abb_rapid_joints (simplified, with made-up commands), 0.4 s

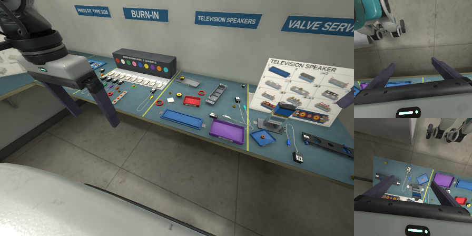R joints 132 -10 124 68 43 87 137, 513 -398 325, 0 0 -100, 0 100 0, 128. L joints 1 115 22 129 -57 90 -137, 295 325 278, 0 0 -100, 0 100 0, 128. Torso joints 361. Base. Camera 143 24 529, 64 21 -74, 31 -95 0
T_ROB_R: MoveAbsJ [131.7,-10.3,124.0,67.7,43.4,87.3,136.6], v10, fine, tool0;
T_ROB_R: g_MoveTo 128.0;
T_ROB_L: MoveAbsJ [0.6,115.0,21.7,128.6,-57.1,90.3,-136.6], v10, fine, tool0;
T_ROB_L: g_MoveTo 128.0;
Set_torso [361.0];
Set_base [0.0,0.0,0.0];

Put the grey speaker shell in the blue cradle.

T_ROB_R: MoveAbsJ [131.5,-10.2,124.1,67.3,43.4,87.4,136.8], v300, fine, tool0;
T_ROB_L: MoveAbsJ [0.3,115.2,21.8,128.4,-57.0,90.2,-136.7], v200, fine, tool0;
Set_base [88.8,2.4,3.5];
